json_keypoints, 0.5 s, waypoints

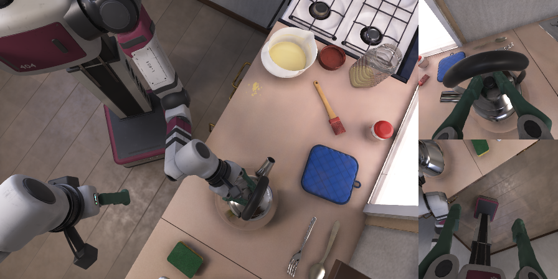R 495 82 1269, 0 0 -100, 0 -100 0, 100. L 566 411 1074, 61 58 -55, 69 -72 0, 21. Camera 540 298 1796, -21 6 -98, 26 97 0
{"right": {"points": [494.9, 82.2, 1388.9, 494.8, 142.2, 1268.9, 494.9, 22.2, 1268.8]}, "left": {"points": [493.5, 341.6, 1139.3, 580.5, 395.9, 1073.7, 552.0, 425.8, 1073.6]}}

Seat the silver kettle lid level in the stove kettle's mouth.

{"right": {"points": [494.4, 83.0, 1388.6, 494.3, 143.1, 1268.7, 494.4, 23.1, 1268.6]}, "left": {"points": [501.8, 349.7, 1143.0, 580.7, 402.3, 1067.6, 557.5, 426.5, 1067.7]}}
